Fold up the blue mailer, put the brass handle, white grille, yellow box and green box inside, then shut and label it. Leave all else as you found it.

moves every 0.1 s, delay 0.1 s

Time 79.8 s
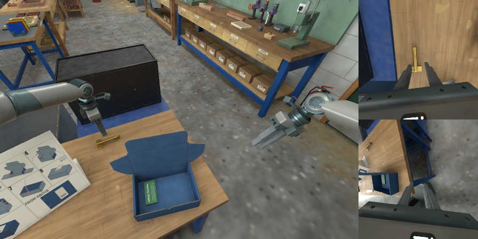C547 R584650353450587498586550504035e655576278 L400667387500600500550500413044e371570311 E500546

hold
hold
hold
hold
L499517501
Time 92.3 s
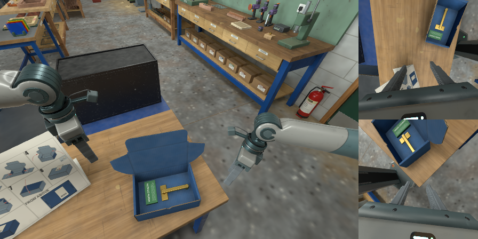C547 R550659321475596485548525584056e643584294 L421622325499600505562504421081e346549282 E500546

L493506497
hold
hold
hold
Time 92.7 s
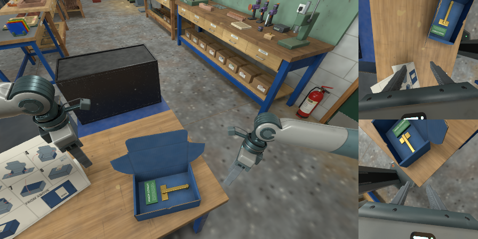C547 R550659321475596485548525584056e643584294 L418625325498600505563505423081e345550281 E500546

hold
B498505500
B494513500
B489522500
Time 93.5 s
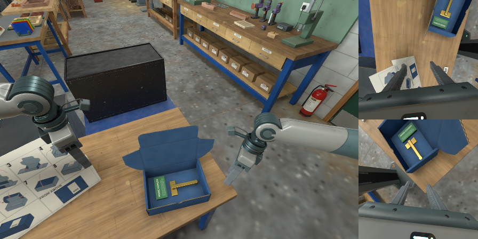C547 R549659320475596485548526584056e639584293 L418625324497600505563505423081e342550278 E500546

B474556501
B472558501
B471560501
B471560501
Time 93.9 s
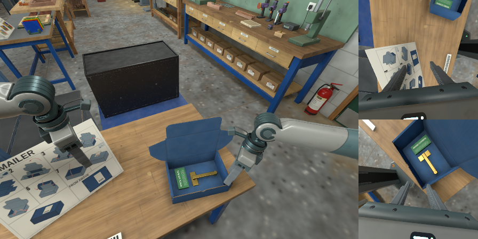C547 R549659321475596485548526584056e639584292 L418625324498600505563505423081e342550279 E500546

B472559501
B473556502
B475553502
B477547501
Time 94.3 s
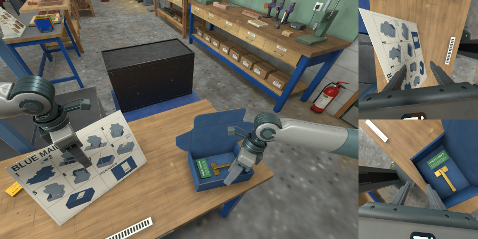C547 R550658321475596485548525584056e640584293 L418625325498600505563505423081e343550280 E500546

B481540501
B484533501
B488525500
B492516500
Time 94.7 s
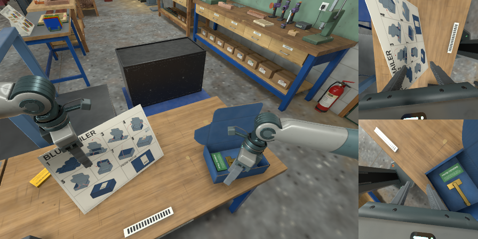C547 R550658321475596485548525584056e644584295 L419625325498600505563505423081e347550282 E500546

hold
hold
hold
hold
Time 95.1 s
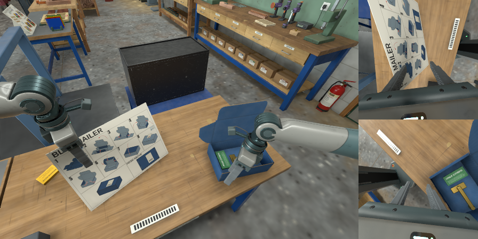C547 R550659321475596485548525584056e643584294 L419625325498600505563505423081e346550281 E500546

hold
R498498498500500500500
hold
hold
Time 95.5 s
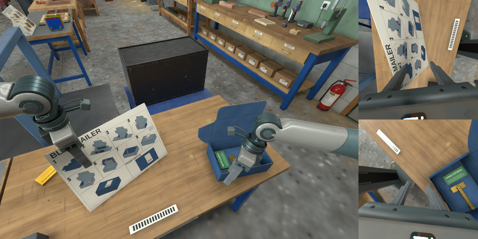C547 R550658321475596485548526584056e643584294 L418625325498600505563505423081e346550281 E500546

hold
hold
hold
R500499498
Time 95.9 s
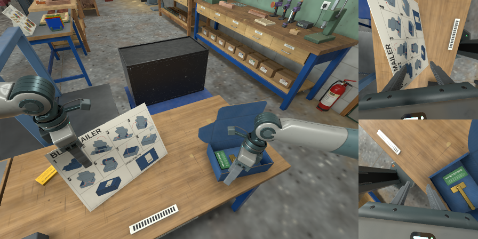C547 R549659321475596485548526584056e642584294 L418625325498600505563505423081e345550281 E500546

hold
hold
R480502491502493499500 L480489495500498500500
R459504483504485497500 L460480491500496500500
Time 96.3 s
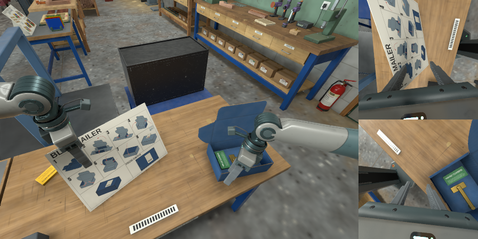C547 R549659321475596485548526584056e643584294 L418625325498600505563505423081e345550281 E500546

R441506476506479496500 L442476488500493499500
R435506473507477496500 L433479486499492499500
R433507472507476496500 L430487488499491499500
R434507473507476496500 L430495491499491500500
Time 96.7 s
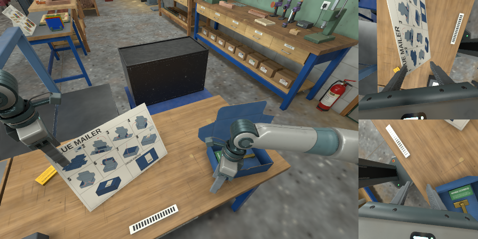C547 R529661313483598487526518595056e625592309 L398618321499600504569504428081e338551259 E500546

R435507473507476496500 L432507495499490500500
R436507474507476496500e416515539 L434518498499490500500
R435507474507476496500 L438530502499490500500
R435506473507476496500 L442538505499490500500
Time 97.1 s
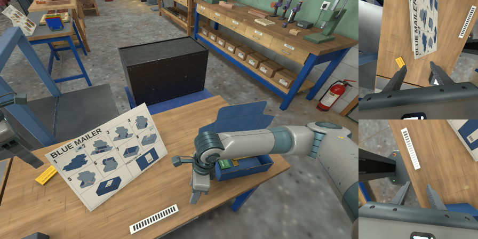C547 R508664305491599490500510600056e598598322 L376623320499600502577502436081e335553245 E500546

R434506473507475496500 L448546509500490500500
R435506474507475496500 L452550512500490501500
R435506474506476496500 L457554515500491501500
R438506475506477497500 L461556518500491501500
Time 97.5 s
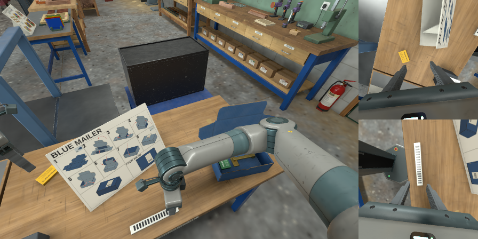C547 R487666297498600496473503596056e569601328 L360638324500600501583500445081e335555244 E500546

R455504481505484498500 L464557520500491500500
L465558522500491500500e505508534
R491500495 L467558524500492500500
L470553525501493501500
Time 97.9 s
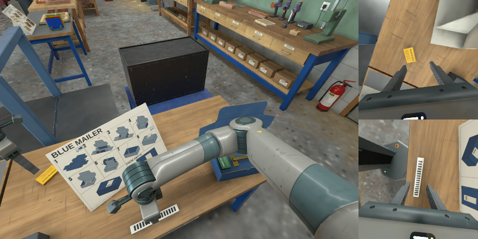C547 R477667292501600500460500592056e554601328 L350655330501600499588499452081e337557250 E500546

R501499499500499501500 L479538518501495501500
L488521510
hold
hold
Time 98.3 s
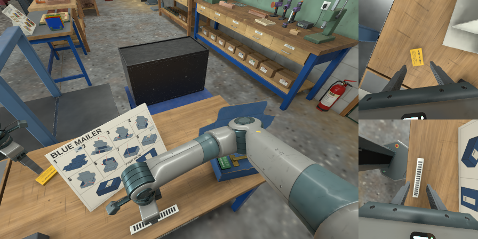C547 R476667292500600500459500591056e553601327 L342667335501600500590499457081e338560259 E500546

hold
hold
hold
hold
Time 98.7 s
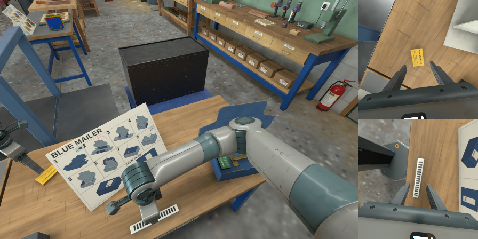C547 R476667292500600500459500591056e553601328 L342667336500600500590500457081e338560260 E500546

L502499500
R501500499
L503499500
hold
R501499500
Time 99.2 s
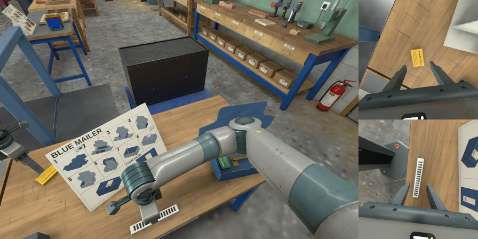C547 R476667292500600500459500591056e553601328 L342668336500600500590500457081e339560260 E500546

L501498499
hold
hold
R503517500 L502516503
R504535500500499500500 L503533506
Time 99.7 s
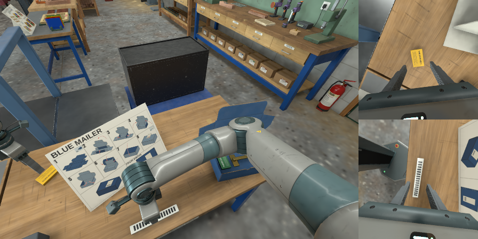C547 R476667292500600500459500591056e553601328 L343668336500600500590500457081e339561261 E500546

R505549500 L504547507
R503551500 L503550506
R503544500500499500500 L502543502
R502534499 L501533499e509513519
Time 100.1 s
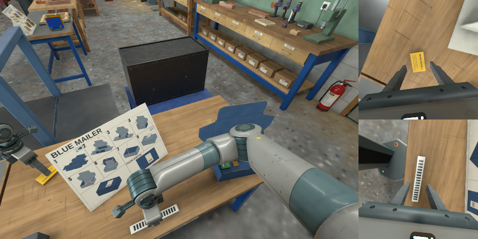C547 R477680293500600500459500591056e555607325 L343680338501600500590499457081e341565267 E500546

R501525499 L501524498e507510514
R501519498 L502518499
R501512499 L501511499
R501506499
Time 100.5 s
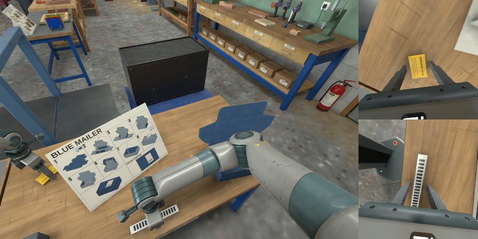C547 R477691293500600500458500591056e556612322 L343691338500600500590500457081e344569272 E500546

hold
R501500499500500500484 L501500499500500500484
hold
hold
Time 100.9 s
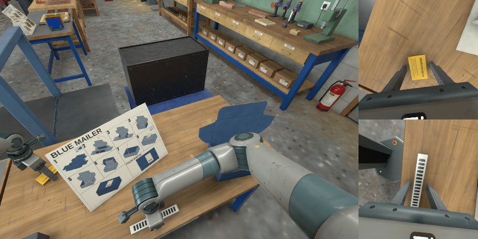C547 R477692292500600500458500591040e556613321 L343692338500600500590500457065e344570272 E500546

hold
R501499499500500500482 L501498499500500501482
hold
hold
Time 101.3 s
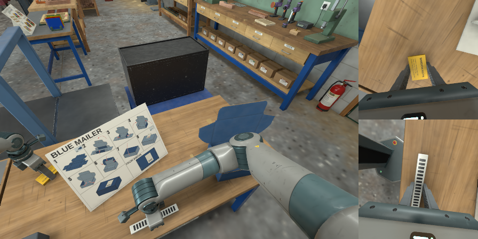C547 R477692292500600500458500591029e556612321 L343692338500600500590500457054e344570272 E500546

hold
R501499499501500500490 L501498499500500500490
hold
R501495499 L501494499
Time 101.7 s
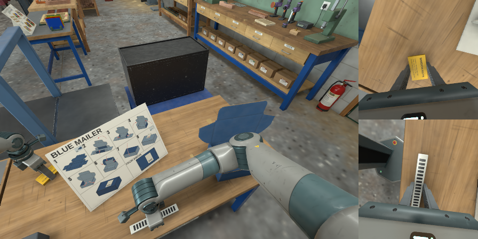C547 R477692292500600500458500591029e556612321 L343692338500600500590500457054e344570272 E500546

R501478499 L501477499
R501457499 L501456499
R500441499e496470518 L502441499
R501438499e494467518 L501437498
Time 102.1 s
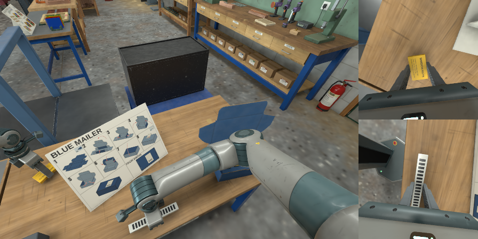C547 R477681292500600501458499591029e555608324 L343681338500600500590500457054e341565267 E500546

R501454499e495476513 L501453498
R501474499499500500500e497486507
hold
hold
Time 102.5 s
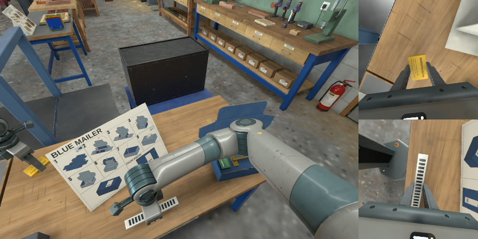C547 R477670293500600500458500591029e554602328 L343670338500600500590500457054e340562264 E500546

R501498499
hold
hold
hold
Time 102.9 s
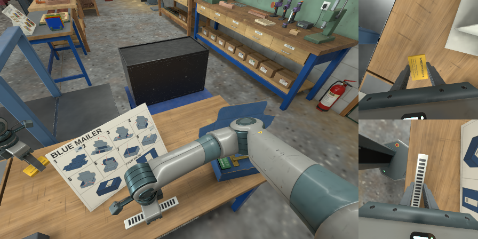C547 R477670292500600500458500591029e554602328 L343670338500600500590500457054e340561263 E500546

L501498498
R501499499
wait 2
R519496510500503500500 L510478504500499500500
R537493522500506500500 L519458509500497500500
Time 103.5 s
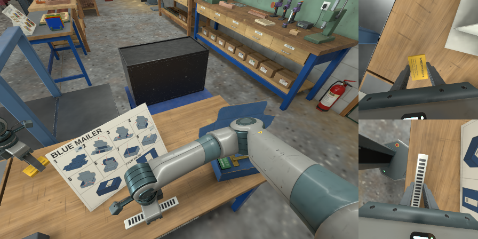C547 R478670293500600500459500591029e556601328 L344669338500600500590500457054e340561263 E500546

R553491531500508500500 L527442513500496500500
R559490534500509500500 L533437513500496500500
R560489535500510500500 L536438511500495500500e501485506
R559489536500510500500 L538439509500495500500e501485508
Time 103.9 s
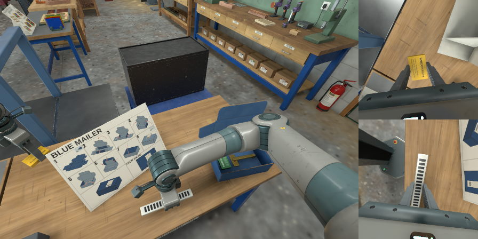C547 R495667304499600500468500595029e576597329 L353651343500600500592500462054e339557262 E500546

R559489536500510499500 L540441508500494500500e503486511
R559490536501510499500 L544443506499494500500e505486514
R560489536501509500500 L548446503499494500500e505487515
R560489535500509500500 L552449501499494500500e507485519
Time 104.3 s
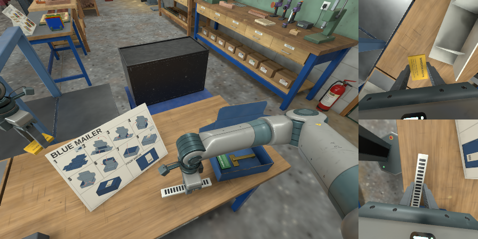C547 R513664316500600500478500598029e598590326 L366632345500600500595500468054e340552265 E500546

R560489536500510500500 L556454499500493500500
R560489536500510499500 L560458496500493499500
R559490536501510499500 L563466493500492499500
R559489536501510500500 L565473492499492499500
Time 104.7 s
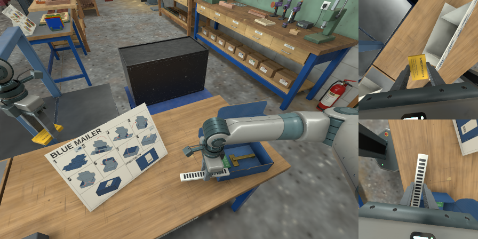C547 R529661326500600500487500599029e612585321 L382620345500600501597501474054e341549269 E500546

R560489536501510500500 L568482490499492500500e516488534
R557490534501509500500 L570490489499492500500e518490537
R542493524 L571500488500491500500e520491538
R524495513 L570510488500491499500
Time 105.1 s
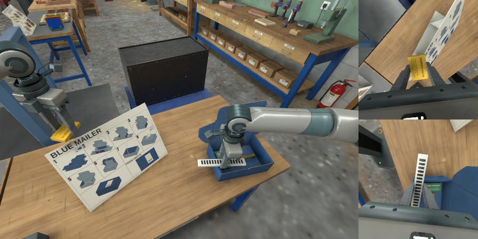C547 R549658339500600500499500600029e629578311 L406615342499600500599501485054e346545282 E500546

R509497505500502500500 L566522489500491499500
R503498501 L562531491500491499500
L557540494500491499500
L551543497500492499500
